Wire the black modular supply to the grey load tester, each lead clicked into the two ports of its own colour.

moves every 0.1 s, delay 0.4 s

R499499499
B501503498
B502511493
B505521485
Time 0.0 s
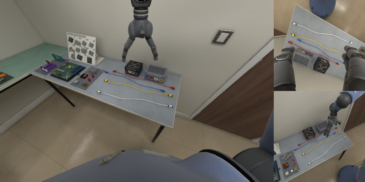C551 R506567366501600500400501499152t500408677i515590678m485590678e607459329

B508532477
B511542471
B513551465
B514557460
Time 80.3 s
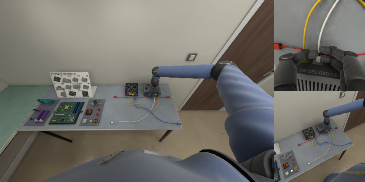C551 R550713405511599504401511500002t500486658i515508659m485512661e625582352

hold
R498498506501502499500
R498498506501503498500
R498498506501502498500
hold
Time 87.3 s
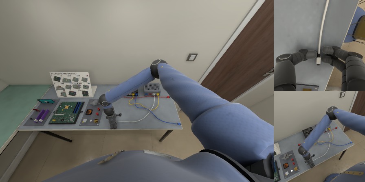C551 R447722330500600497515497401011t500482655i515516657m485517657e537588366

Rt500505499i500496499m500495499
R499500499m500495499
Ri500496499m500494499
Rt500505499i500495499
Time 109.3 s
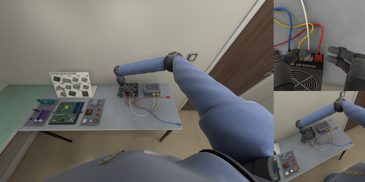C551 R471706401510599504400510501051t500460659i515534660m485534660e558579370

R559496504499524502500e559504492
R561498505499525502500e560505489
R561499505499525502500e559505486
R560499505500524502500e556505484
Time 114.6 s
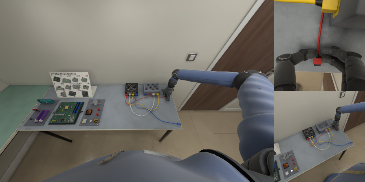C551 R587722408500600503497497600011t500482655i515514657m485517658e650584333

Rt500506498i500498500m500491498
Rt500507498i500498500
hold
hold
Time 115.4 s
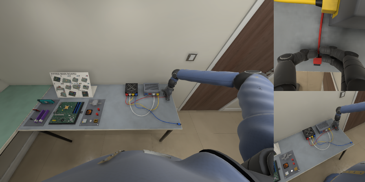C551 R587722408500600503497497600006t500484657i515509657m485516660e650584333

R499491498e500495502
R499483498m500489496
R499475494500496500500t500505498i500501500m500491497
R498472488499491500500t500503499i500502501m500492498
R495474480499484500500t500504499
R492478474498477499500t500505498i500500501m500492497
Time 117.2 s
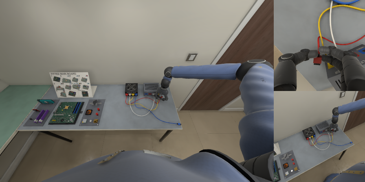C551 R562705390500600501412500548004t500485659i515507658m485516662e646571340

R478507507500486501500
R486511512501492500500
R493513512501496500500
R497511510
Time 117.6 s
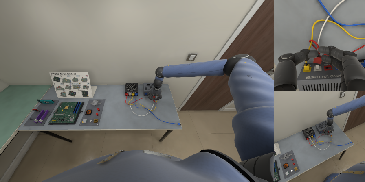C551 R545705389500600500400500509003t500485659i515505657m485516662e633571349

R499506506t500507496i500500501m500489495
R499502503t500505497i500503502m500491496
hold
R499499499500500500500
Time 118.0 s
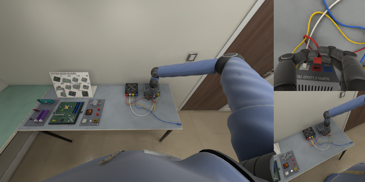C551 R539709394500600500400500494003t500485659i515505656m485516662e626572354

Ri500501501
hold
hold
R499499503500501499500
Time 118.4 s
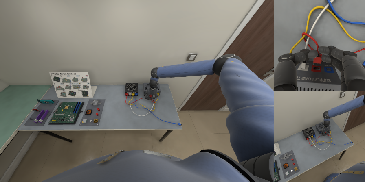C551 R539711395500600500400500493004t500485659i515507658m485517662e625574354

R498500507499502499500
R497500511498502499500
R498501512498502498500
R499500510
R499499508
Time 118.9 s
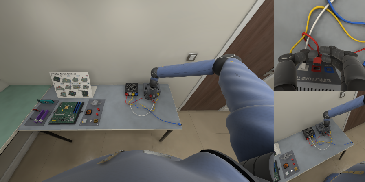C551 R539711396500600500400500494005t500485659i515508659m485517662e624574354

R500498507502500500500
R499499506
R499499506503501500500t500506497i500499500m500490496
R499499507t500507496i500498499m500489495
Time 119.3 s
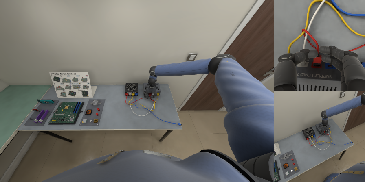C551 R538712401502600497400502496005t500485659i515508659m485517662e620574356

Rt500508496m500488495
Rt500509495i500497498m500487494
Rt500510495
Ri500497498
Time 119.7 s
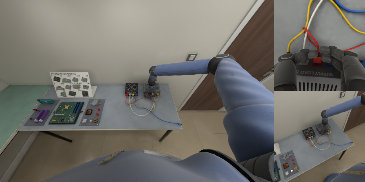C551 R538712403502600499400502497005t500485659i515508659m485517662e619575357

hold
R499499505501500498500
R498499506502501496500
R498499508502502495500
R498499509502502495500
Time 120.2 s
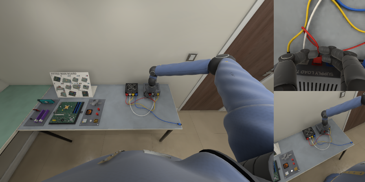C551 R538712403502600500400502497004t500485658i515507658m485517662e620575357

R498499508502501496500e486497507
R498498507501501498500
R499498505
R499499503
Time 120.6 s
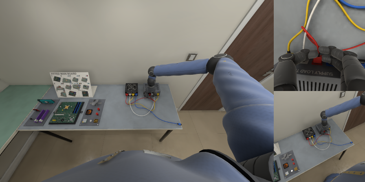C551 R538713404506600502400506499004t500485659i515507658m485516662e617575358

R499499502
hold
hold
R498499501t500509495i500499499
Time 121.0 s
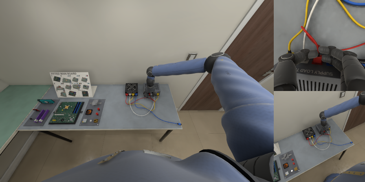C551 R538712405509600504400509500003t500485659i515506658m485516662e615574360

R498498500t500502497i500506500m500495496
R499497499t500491499i500517502m500507498
R499496498t500484500i500524503m500514499
R499493496t500483500m500516499
R499489494t500486501m500511500
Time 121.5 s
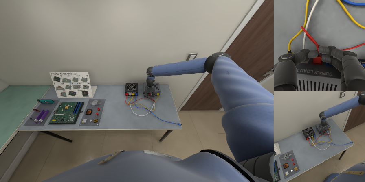C551 R538712404509599504400509500004t500485659i515506658m485516662e615574359

R500481491t500495500m500504500
R501474486500502500500t500500501
R506471479500507500500t500502500
R512474472499514500500e523489490
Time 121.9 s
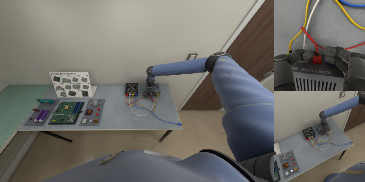C551 R538711403509599504400509500037t500469658i515528660m485529660e615573358

R521484466499523501500e531495484
R527492462499530502500
R532498458499534503500
R534501457500536503500
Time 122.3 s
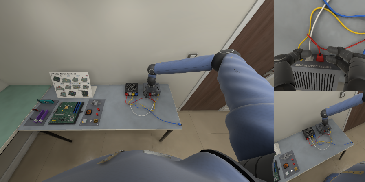C551 R540701396509599504401509507041t500467659i515531660m485531660e621568357

R535502456500538502500e546508464
R534502457500538502500e545505462
R534502457501537502500e545505458
R535502457501537502500e544506454
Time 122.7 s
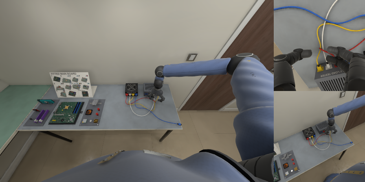C551 R552698380506600500413506549041t500467659i515531660m485531660e637568348

R535501456501538502500e542503452
R535502457501537501500
R533504458502534501500
R531508460502530500500
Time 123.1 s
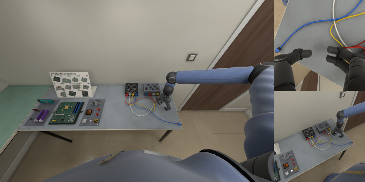C551 R567699362503600500452502588041t500467659i515531660m485531660e656571331

R529513463501522500500
R526518467501514500500
R523522471500507500500e517502468
R519522476
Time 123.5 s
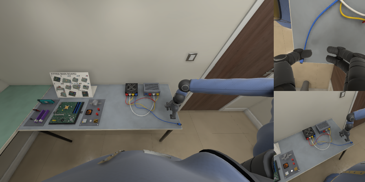C551 R581701345500600502502498600041t500467659i515531660m485531660e672572312

R512516484
R507511489
R503504494
hold
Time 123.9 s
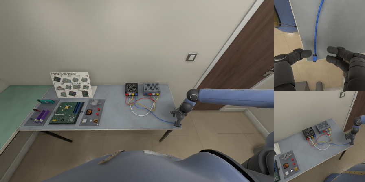C551 R592710332501600502521498598041t500467659i515531660m485531660e681574296

hold
hold
R502504499501499500500t500505500i500495500m500495500
R505511497501498500500
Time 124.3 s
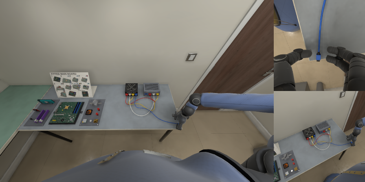C551 R595714328501600502520498598041t500467659i515531660m485531660e683575291

R506516496500498500500t500505500i500495500m500495500
R505517497500498500500t500503500m500497500
R503513499t500500499i500498499m500498499
R500507499t500501500i500499500m500499500
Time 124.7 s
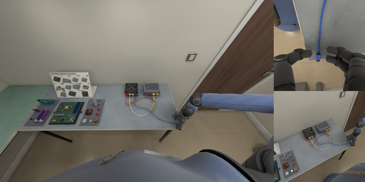C551 R596716328501600503519497598037t500470659i515529660m485529660e683575291

R499503499t500501500i500498500m500498500
Rt500504499i500495499m500495499
Rt500508497i500492497m500492497
hold
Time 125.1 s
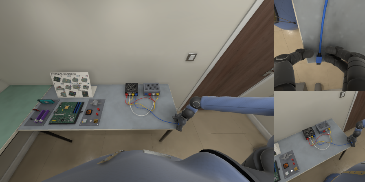C551 R598722328500600502517498599030t500473658i515525660m485525660e683578289

Rt500506499i500494499m500495499
R499499500501501500500t500504500i500496500m500496500
R499498500i500496500m500496500
R499498500500501500500t500504500i500496500m500496500
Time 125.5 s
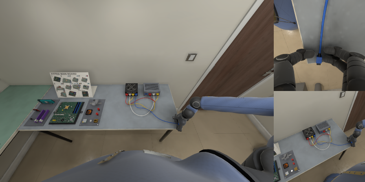C551 R598723328500600502517498599020t500477655i515520658m485520658e683578290

Rt500504500i500496500m500495500
Rm500496500
Rt500501501i500499501m500498501
hold
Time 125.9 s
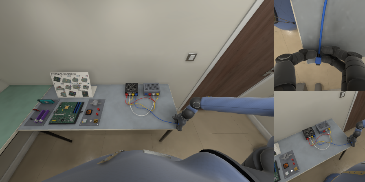C551 R598723328500600503518497598011t500482655i515515657m485516657e683578289

Rt500501500i500499501m500497500
Rt500503499m500496499
Ri500498500
Rt500506498i500496498m500494498
Rt500506498i500495498m500493498
Rt500506498
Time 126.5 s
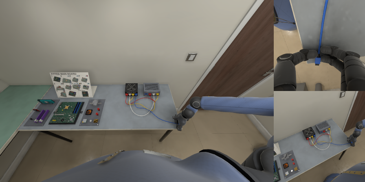C551 R598722328500600503518497598006t500484656i515512658m485514659e683578289

Rt500506498m500492498
Ri500496499
hold
R499498499t500507497i500495498m500492497
R499495498
R498489498500499500500t500506497i500496498m500492497
R498482500500498500500t500503499i500499499m500494498e502491498
R494477504500494500500i500499500m500495499e501489502
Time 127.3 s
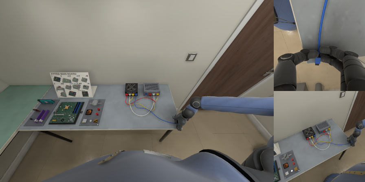C551 R598722328500600503518497598003t500486657i515509659m485514659e683578289

R489476510500489500500t500503499
R482480518499481499500
R476485525499475500500m500494498
R472489529499471500500t500504498
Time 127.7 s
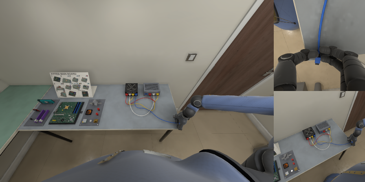C551 R598717328500600503516497599003t500485657i515509659m485513660e684576289

R471490531499469499500t500505498i500497499m500493497e479499538
R469490532499467499500t500506497i500496498e477498540
R469491532499467500500t500507497i500495498m500492496e475498538
R468492531500469500500t500508496i500495497m500491495e474499536
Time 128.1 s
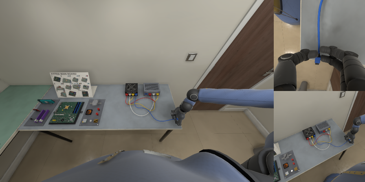C551 R590710337499600502486498599004t500485658i515510659m485513661e681574296

R466492532500471499500t500509496i500494497m500490495e473498537
R463494530500473499500e468501538
R461496531500475500500e466500537
R458497530500477500500e464499537
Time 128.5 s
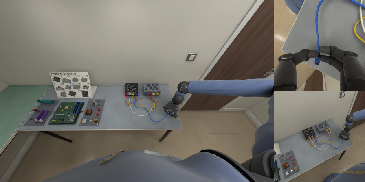C551 R578707350499600500442499581003t500485658i515508659m485513661e671574313

R456497530501478500500
R455497530501478500500
R456497530501478500500
R456498530501479500500e459499530
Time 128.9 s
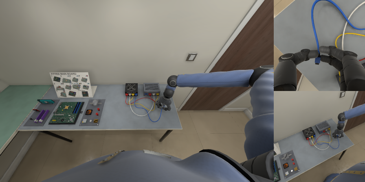C551 R562705363500600500415500553002t500486658i515508659m485513661e657574329

R457499530501479500500e458499528
R462500529500481500500e461499524
R468503527500485500500e466501519
R478508523501490500500
